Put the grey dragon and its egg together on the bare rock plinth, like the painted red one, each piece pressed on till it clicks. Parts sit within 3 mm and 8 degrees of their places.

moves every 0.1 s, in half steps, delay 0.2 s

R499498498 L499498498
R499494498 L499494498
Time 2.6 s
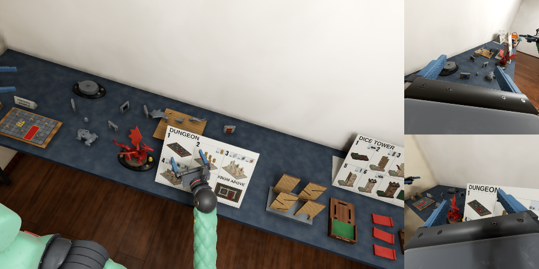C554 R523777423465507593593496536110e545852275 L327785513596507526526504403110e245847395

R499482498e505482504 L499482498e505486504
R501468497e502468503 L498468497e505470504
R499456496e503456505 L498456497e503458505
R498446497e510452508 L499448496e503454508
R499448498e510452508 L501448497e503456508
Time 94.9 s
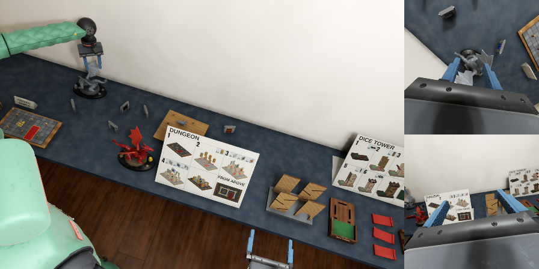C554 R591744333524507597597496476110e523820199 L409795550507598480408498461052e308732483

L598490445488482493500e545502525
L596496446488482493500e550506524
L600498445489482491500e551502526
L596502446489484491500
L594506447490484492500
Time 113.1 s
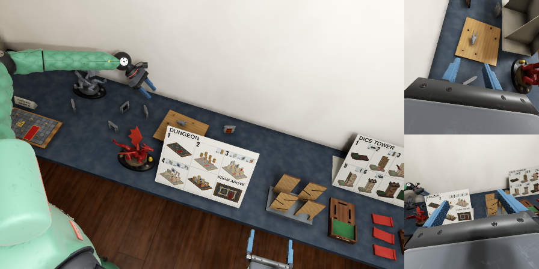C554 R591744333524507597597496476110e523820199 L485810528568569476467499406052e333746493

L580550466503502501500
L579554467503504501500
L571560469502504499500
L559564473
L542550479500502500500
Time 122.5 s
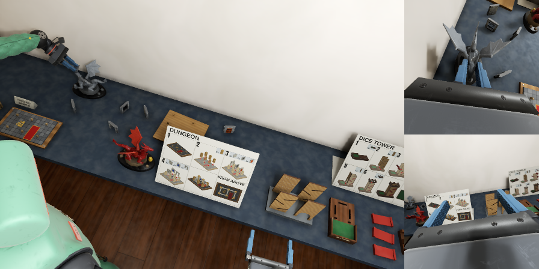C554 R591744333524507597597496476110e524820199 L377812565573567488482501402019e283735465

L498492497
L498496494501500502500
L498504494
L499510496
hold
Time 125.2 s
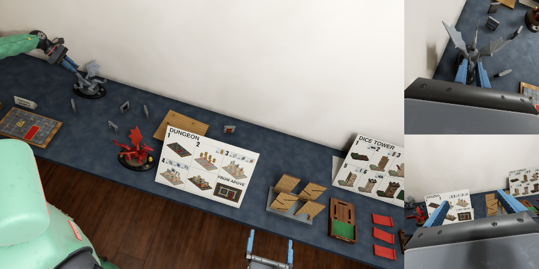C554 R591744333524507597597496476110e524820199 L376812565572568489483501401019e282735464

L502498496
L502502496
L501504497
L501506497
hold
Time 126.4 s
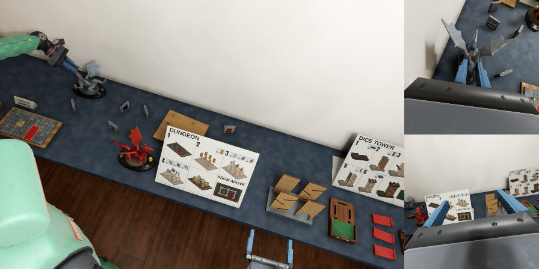C554 R591744333524507597597495476110e524820199 L376814565572568489483501401019e283735464

L501522497
L502522499
L502520499
L502510499
L502498499
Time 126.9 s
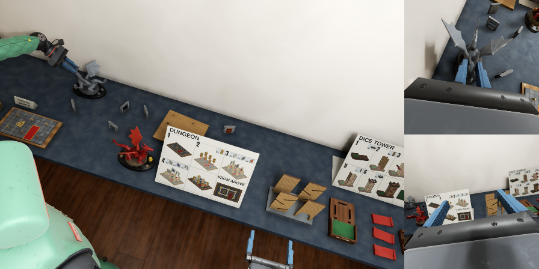C554 R591744333524507597597496476110e524820199 L376814565573567488483501401019e283736465

L501490497
L501486497
L501484497
hold
hold
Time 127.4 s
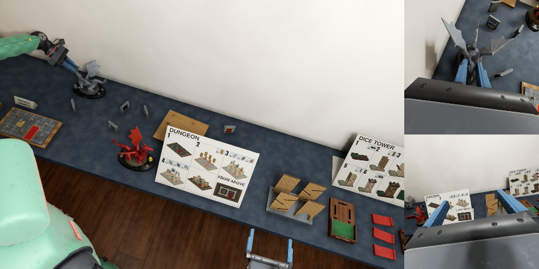C554 R591744334524507597597495476110e524820199 L376814565572569488483501401019e283735465

hold
hold
hold
hold
L499496498
L498500497502500499516
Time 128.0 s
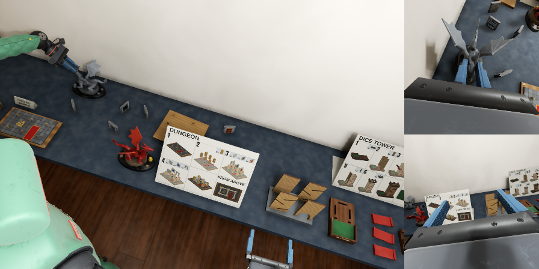C554 R591744333524507597597495476110e523820199 L376813565572569488483501401019e282735464

L499500496
hold
hold
hold
hold
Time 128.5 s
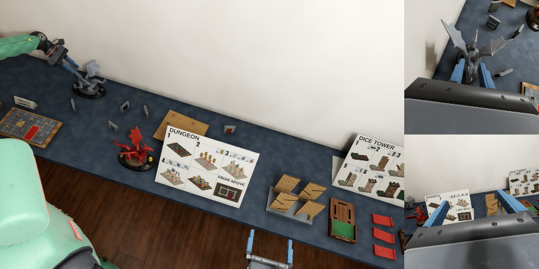C554 R591744333524507597597496476110e523820199 L376814565572569489483502401035e282735464

L499498498
hold
hold
L492486498
L481476501
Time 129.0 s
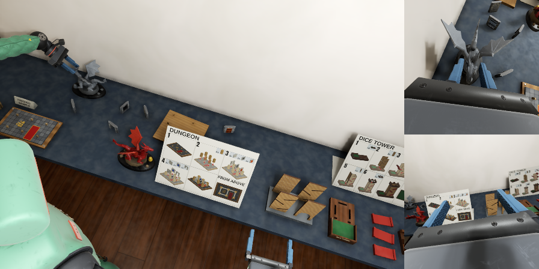C554 R591744333524507597597495476110e524820199 L376814565572568489483502401035e283735464

L468460502
L459446503500500500535
L455436504
L459436503
L471446503
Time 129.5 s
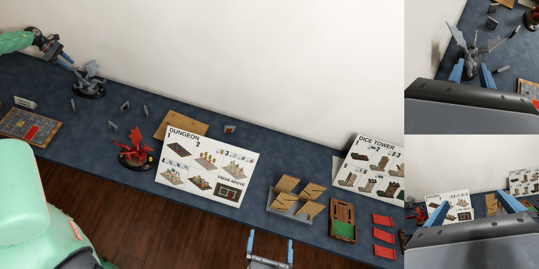C554 R591744333524507597597495476110e524820199 L368805566572569489483502401043e279732461

L479464502
L490482499
hold
hold
hold
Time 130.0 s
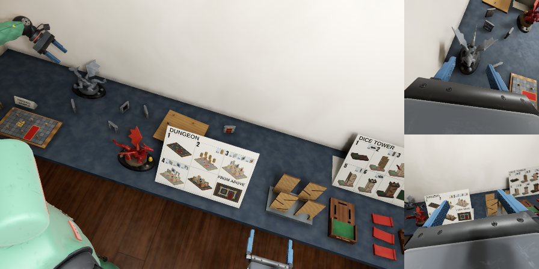C554 R591744333524507597597496476110e524820199 L362796567572569489483502401070e277730459

hold
hold
hold
hold
hold
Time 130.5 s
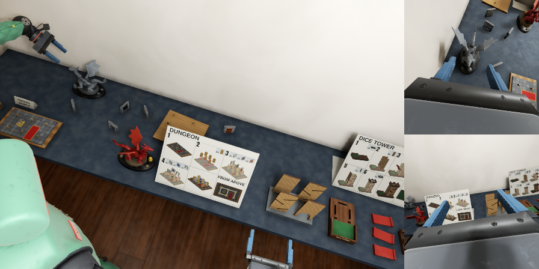C554 R591744333524507597597495476110e524820199 L362796567572569489483502401070e277730459

hold
hold
hold
hold
hold
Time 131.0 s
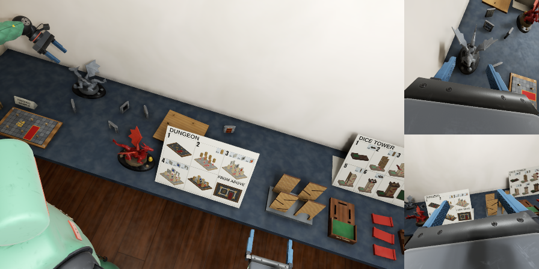C554 R591744333524507597597496476110e524820199 L362796567572569489483501401070e277730459

done
